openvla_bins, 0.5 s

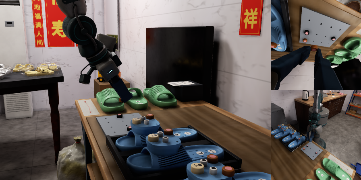R -34 14 840, 45 70 55, -37 -41 83, 17. Camera 322, 0 -98 -22

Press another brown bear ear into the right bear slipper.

175 134 57 128 128 128 40
